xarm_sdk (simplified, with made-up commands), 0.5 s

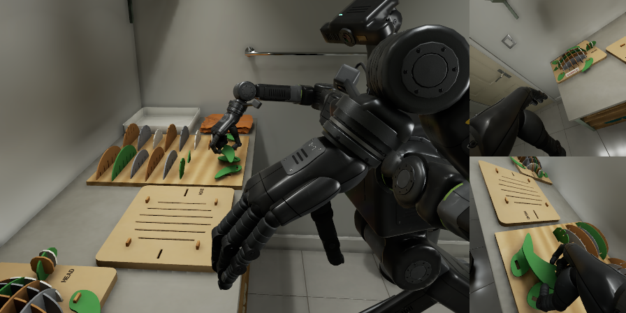R 363 -456 864, -9 4 -99, 90 43 -6, 27, tips 16 19 106, 16 77 108, 6 44 64, -10 42 58, -22 41 52. L 376 471 1110, 0 0 -100, -100 0 0, 96, tips 15 12 123, 21 -106 124, 4 -106 125, -13 -107 122, -28 -104 102. Base. Camera 454 799 1362, -9 -92 -38, -100 10 -1
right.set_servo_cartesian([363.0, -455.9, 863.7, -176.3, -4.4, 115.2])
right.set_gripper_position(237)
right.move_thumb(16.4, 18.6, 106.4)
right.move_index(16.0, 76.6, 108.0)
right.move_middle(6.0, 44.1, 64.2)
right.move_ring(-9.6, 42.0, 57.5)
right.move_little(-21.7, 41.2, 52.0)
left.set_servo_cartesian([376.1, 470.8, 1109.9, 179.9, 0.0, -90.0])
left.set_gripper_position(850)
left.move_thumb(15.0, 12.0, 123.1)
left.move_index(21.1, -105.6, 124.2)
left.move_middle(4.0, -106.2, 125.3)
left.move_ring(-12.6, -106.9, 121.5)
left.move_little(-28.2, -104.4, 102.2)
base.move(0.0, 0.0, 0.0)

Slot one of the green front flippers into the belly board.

right.set_servo_cartesian([378.2, -326.0, 865.4, -179.7, -3.0, 122.7])
right.set_gripper_position(106)
right.move_thumb(16.4, 20.8, 106.2)
right.move_index(16.3, 72.0, 106.9)
right.move_middle(6.0, 44.1, 65.0)
right.move_ring(-9.7, 42.2, 57.5)
right.move_little(-21.2, 40.8, 52.5)
left.set_servo_cartesian([376.2, 471.0, 1109.9, 179.9, -0.1, -90.0])
base.move(0.0, -0.1, 0.0)
